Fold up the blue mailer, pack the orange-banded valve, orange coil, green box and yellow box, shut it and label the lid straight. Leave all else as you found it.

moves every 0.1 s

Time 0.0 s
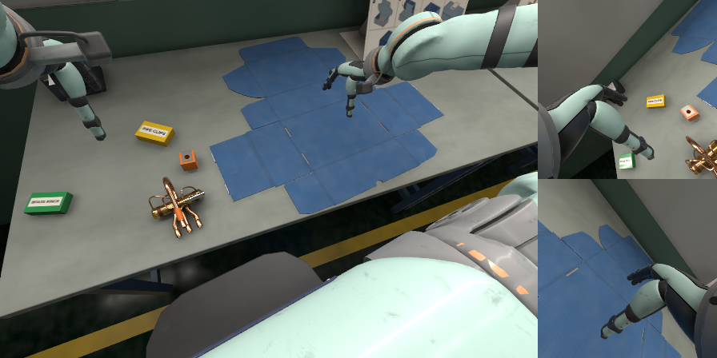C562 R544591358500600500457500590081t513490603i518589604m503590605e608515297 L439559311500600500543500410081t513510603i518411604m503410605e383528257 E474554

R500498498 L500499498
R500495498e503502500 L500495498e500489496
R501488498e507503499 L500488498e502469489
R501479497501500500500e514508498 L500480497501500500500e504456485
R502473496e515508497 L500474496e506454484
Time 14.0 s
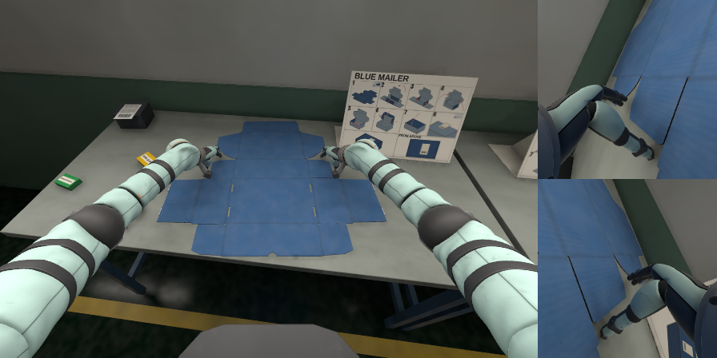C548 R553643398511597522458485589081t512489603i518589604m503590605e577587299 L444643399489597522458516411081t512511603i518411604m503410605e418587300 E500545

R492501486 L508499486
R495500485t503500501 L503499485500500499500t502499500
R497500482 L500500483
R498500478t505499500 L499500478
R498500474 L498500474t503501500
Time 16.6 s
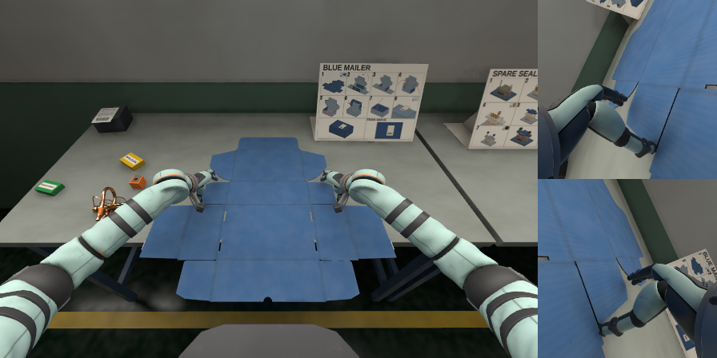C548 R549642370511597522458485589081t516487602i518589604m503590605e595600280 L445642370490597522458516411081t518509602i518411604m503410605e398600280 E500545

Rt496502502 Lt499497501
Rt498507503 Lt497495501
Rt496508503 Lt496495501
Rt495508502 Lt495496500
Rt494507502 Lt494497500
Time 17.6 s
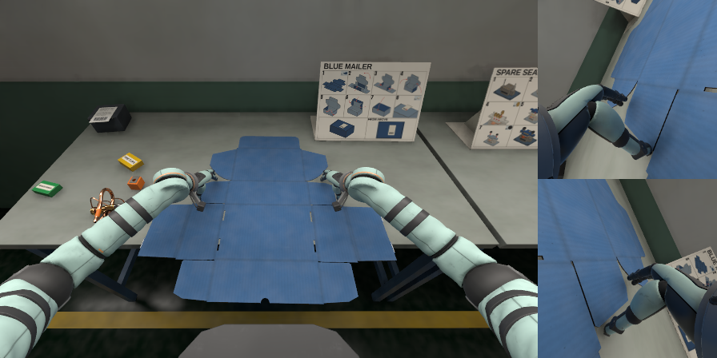C548 R549643369512597520458487590081t509494604i518589604m503590605e595600278 L444643369489597521459515410081t512506602i518411604m503410605e398600278 E500545

Rt503496499 Lt498499500
Rt504495499
Lt501500500
hold
Lt502500500
Lt502500500
Lt503500501
hold
Lt503500500
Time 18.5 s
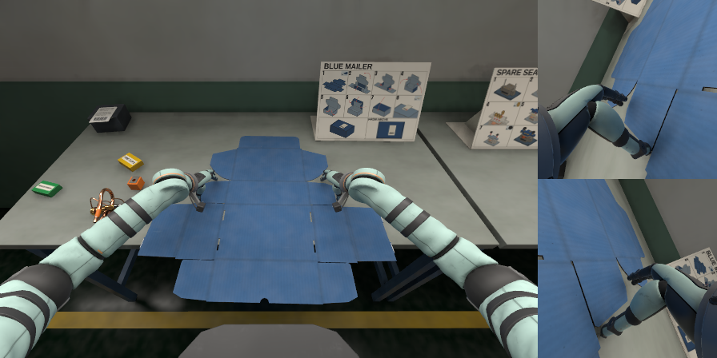C548 R549642369512597520458486590081t513490603i518589604m503590605e595600278 L444642369490597521458515410081t512505603i518411604m503410605e398600278 E500545

Lt503500500
Lt503501500
Lt503501500
hold
Lt503500500
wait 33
R504494502501497502500t500510501i500495501m500494500 L502485497500502500500t500489503i500505501m500506500
R507491505503493505500i500489501m500489500 L505473494500505499500t500490502i500511501m500511500
R507492503505490508500i500488501m500488500 L509478486500510498500t498492501i500512501m500512500
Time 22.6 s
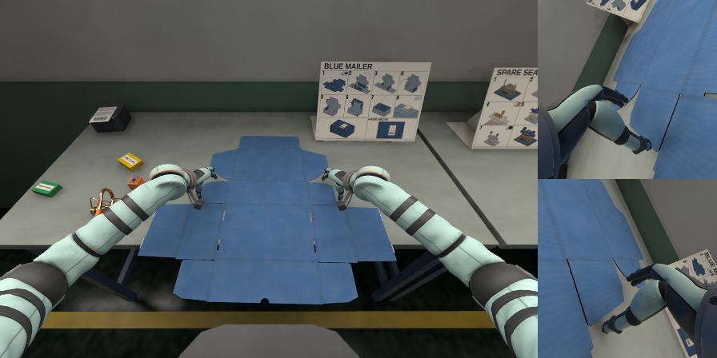C548 R550641370507597523454483587075t513497604i518584605m503585605e598598278 L446637368491597521455515412071t514499605i518416605m503416605e396598278 E500545

R506494499505488509500t499507500i500494500m500490500 L513489477499515497500i500506500m500510500
R505496496505487510500t499505500i500496500m500495500 L515495472498517497500t499499500i500504500m500505500
R504497496506487510500t500506501i500498500m500499500 L515497471498517497500t500498500i500502500m500501500
R504497496506487510500t501514500i500492500m500497500 L514498472498518497500t501488500i500508500m500503500
R505497497505488510500t500502500i500500499m500499500 L514499472498518497500t501500500i500501500m500501500
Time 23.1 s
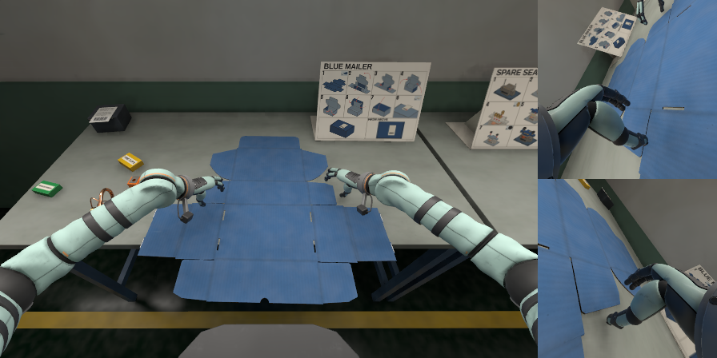C548 R552639369484593532440465572056t513507605i518574606m503576605e606590276 L454634354502598520431516429056t513493605i518426606m503425605e387593275 E500545

R505497498505489510500t500507500i500497500m500497500 L515498472498517497500t500492500i500506500m500505500
R504497497506488510500t500494500i500502500m500500499 L515498472497518497500t499506500i500498500m499500500
R503497496506487510500t500495500m500501500 L515497472497518497500m500499500
R503497496506487510500m500501500 L515497472498518497500m500498500
R504498496506487510500 L515498472498518497500
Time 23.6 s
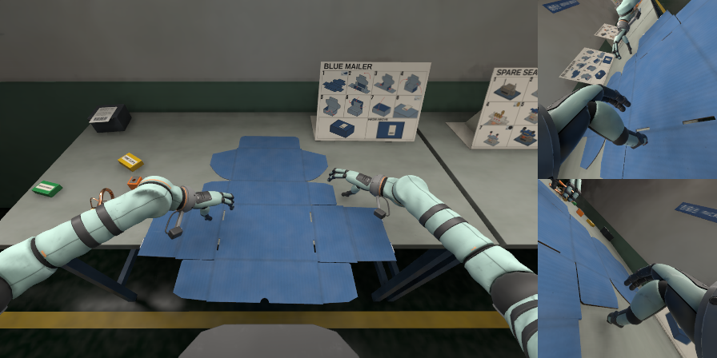C548 R554638369460585534433447553056t513506605i518574605m503575605e601598273 L462633339512598514413517455056t512495605i518427606m503426605e383589273 E500545

R503498497506488510500 L514498472498517497500
R501498498504493506500 L515498472498517497500
L515498472498518497500
L515498472498518497500
L516499472498517497500
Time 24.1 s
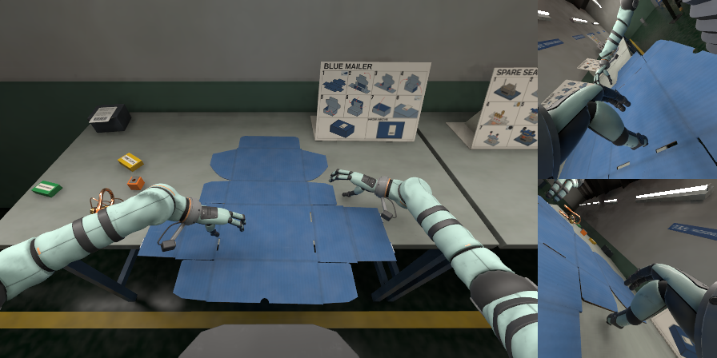C548 R554637368448578534433438542057t513505605i518574605m503575605e597601275 L470633324520598506404521484057t512496605i518426606m503426605e383588274 E500545

L517508472498516497500
L517517474498513498500
L512520483499507499500
L506518491
L502513496
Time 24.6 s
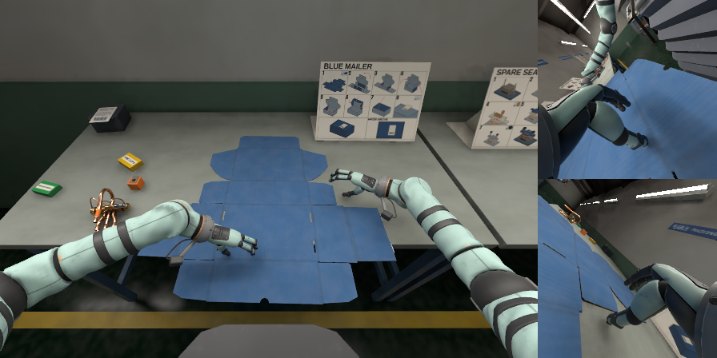C548 R554638368448579534433438542057t513505605i518574605m503575605e597601275 L478641313524597500403524502057t512496605i518426606m503426605e387594273 E500545

L500509498t501500500
L500507499
R498498500
R489499500 Lt503499500
R479499500
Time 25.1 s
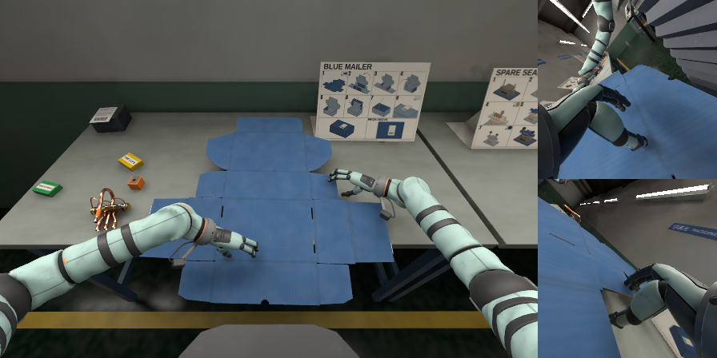C548 R552637368448579534433438542057t513505605i518574605m503575605e596601276 L478643313523597500403523502058t511496604i518426606m503426605e388595273 E500545

R475499500 Lt503499500
R477498500m500499500e495501504 L499501499t503499500
R485498500e498499504 L500495500e501502499
L501487503t503500500
L503480516500500501500
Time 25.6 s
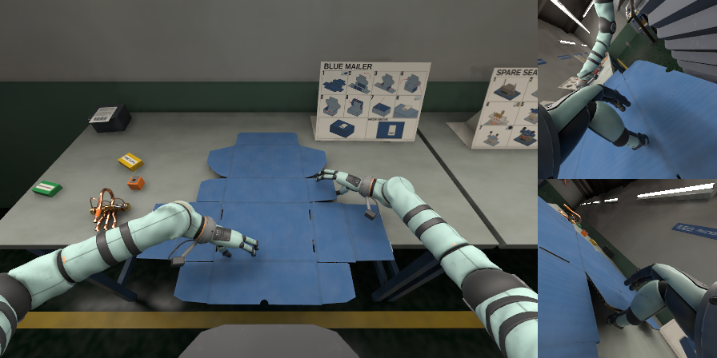C548 R543638368448579534433438542057t513504605i518574605m503574605e594602276 L478641314523597500403523502057t514495604i518426606m503426605e388595273 E500545

L505478531500500504500
L509485540500500508500t499500500
L512495545500500511500t498500500
L514500546500500513500
L513503542501500512500
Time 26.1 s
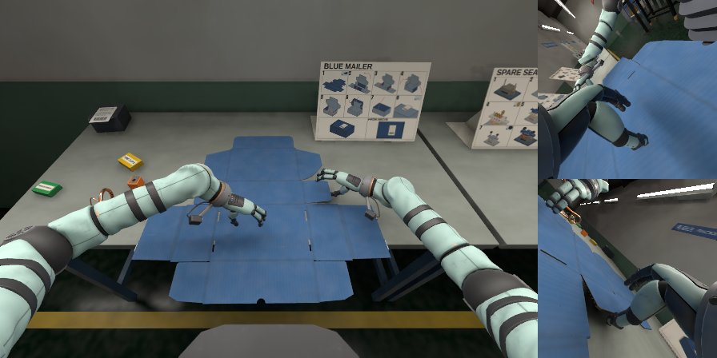C548 R543637368448579534433438542057t513504605i518574605m503574605e594602276 L483636335508600499400508502057t513495604i518426606m503426605e401587292 E500545

Rt500501500 L508512528502500508500
R499496499 L504521512501500504500
R492485499 L500522502
R485474500 L499517499
R478470501500499500500 L498511499501499501500
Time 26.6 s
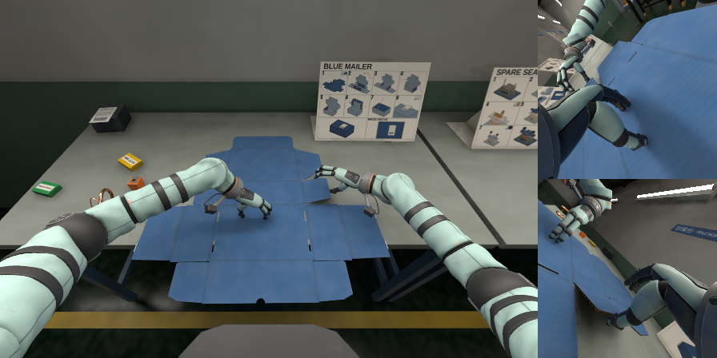C548 R540632369448579534433438542058t512503604i518574605m503574605e596600277 L485643344501600500400501503057t512496604i518427605m504426605e410589297 E500545

R471473502 Li500499500
R465480503t502503500
R461488503 L497511499t501500501
R460498502
R461507502e482503511
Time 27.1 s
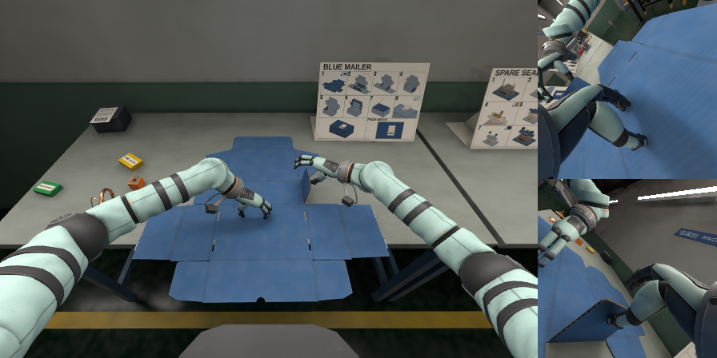C548 R522624370448579533433438541056t513505604i518574605m503574605e592598283 L485643345500600500400500502057t512496604i518427605m504426605e411589298 E500545

R465516502 Li499498500m499498501
R471523502 Lt501500500
R480521501
R489516501
R496509500 Lm500498502
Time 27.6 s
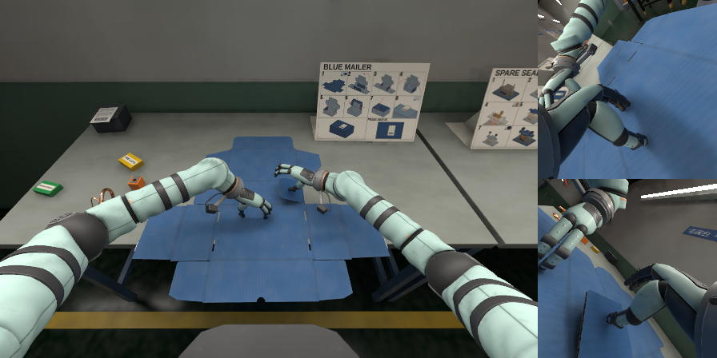C548 R509634371448579533433438541056t513506604i518574605m503574605e581603286 L485643345500600500400500502056t512495604i518426605m504426605e411588298 E500545

R499502500t500500501
Rt500499500 Lt502501500
Lm499498502
Rt500498500
hold
R500500502
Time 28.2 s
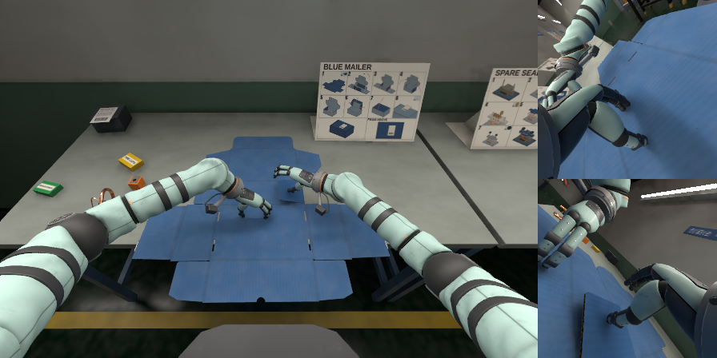C548 R508635371448579533433438541056t513506605i518574605m503574605e581603285 L485643345501600500400501502057t512495604i517426605m504426605e411589298 E500545

R500501503t500498500
Lt502501501i500499500m499497502
hold
Rt499499500
hold
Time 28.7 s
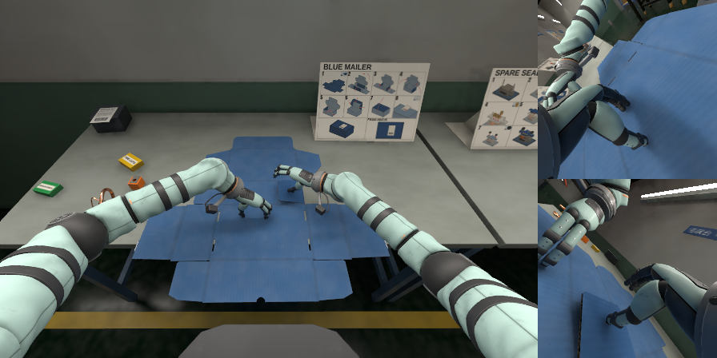C548 R508635371448579533433438541057t513505605i518574605m503574605e580603286 L485643345500600501400500502057t512495605i517425605m504427605e411588298 E500545

L499499500500500500500i500501500
Rt499499499 Lt502501500
L500501500t500500499
Lm499500500
Rt499499500 Lt499500499
